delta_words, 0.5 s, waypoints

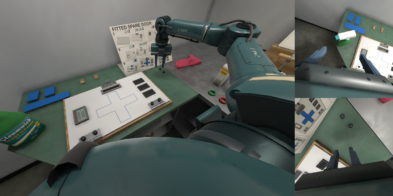R 76 334 556, 0 100 -1, 100 -1 -4, 32. L -448 109 81, -30 88 36, 78 1 63, 105. Base. Head -31 49. Camera 418, 0 76 65, 100 0 0

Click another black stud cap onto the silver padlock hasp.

R right 44 down 36 away 60 cw 5 L right 0 B500500500
